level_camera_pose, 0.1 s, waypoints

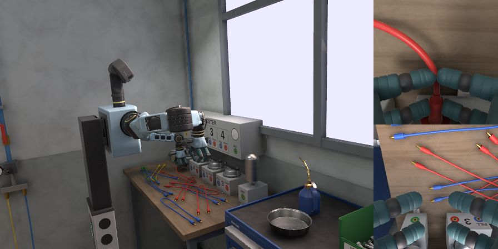R 33 432 1356, 0 100 0, -43 0 90, 23, tips 19 -20 109, 19 20 109, -19 20 109, -19 -20 109. L -86 652 1956, 1 100 0, -46 0 89, 0, tips 19 8 108, 19 -8 106, -19 -11 106, -19 12 107. Base. Camera 674, -1 17 99, 100 7 0
R508608589500600500457500590023t500500500i500500500m500500500r500500500 L478663739501600500454500589000t500500500i500500500m500500500r500500500 B500500500

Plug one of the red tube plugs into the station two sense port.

R509608590500600500457500590024 L478663739500600500453500589001t500501497i500502497m500504496r500495496
